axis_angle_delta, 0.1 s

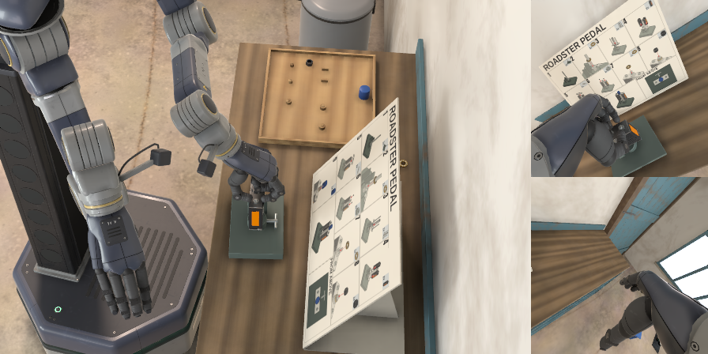R 341 -500 312, 0 0 -100, 58 -82 0, 96, tips 15 -12 123, 21 106 124, 4 106 125, -13 107 122, -28 104 102. L 460 -179 135, 3 -12 -99, -98 -22 0, 6, tips 18 -32 106, 18 -63 108, 7 -43 72, -10 -41 62, -22 -40 57. Base. Camera 716 -1166 1524, -14 60 -79, 97 25 1

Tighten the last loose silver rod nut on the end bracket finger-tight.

right position: 0.0 0.0 0.0
left position: 0.0 0.0 0.0; rotation: 0.04 0.04 1.00 1.5; gripper: 0.6; thumb: 0.0 0.0 0.0; index: 0.0 0.1 0.0; middle: 0.0 0.0 0.2; ring: 0.0 0.0 0.2; little: 0.0 0.0 0.1
